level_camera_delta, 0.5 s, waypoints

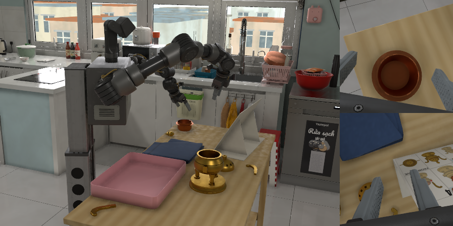R 256 484 1986, -14 93 35, 50 -24 83, 40. L 106 689 2485, 46 82 34, 60 0 -80, 110. Base. Camera 842, 1 28 96, 100 -2 0

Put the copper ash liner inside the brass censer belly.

R500500500 L504559483508481492500 B500500500
